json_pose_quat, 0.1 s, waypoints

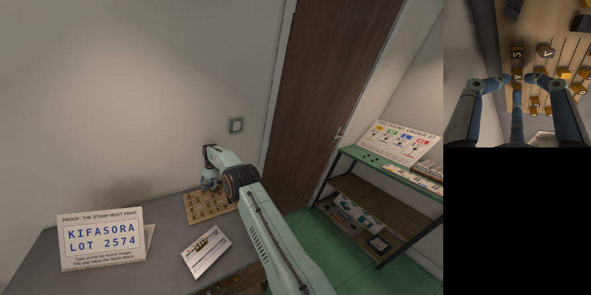R 685 18 54, 0 7 -100, -87 49 4, 28, tips 0 -22 147, 19 11 146, -19 11 147. Base. Camera 54 178 726, 80 -31 -52, -36 -93 0
{"arm": {"position": [0.685, 0.018, 0.054], "rotation": [0.017, -0.502, 0.864, 0.033], "gripper": 0.028, "thumb": [0.000, -0.022, 0.147], "index": [0.019, 0.011, 0.146], "middle": [-0.019, 0.011, 0.147]}, "base": [0.000, 0.000, 0.000]}

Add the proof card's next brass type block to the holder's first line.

{"arm": {"position": [0.686, 0.017, 0.044], "gripper": 0.029, "index": [0.020, 0.012, 0.146], "middle": [-0.020, 0.011, 0.147]}}
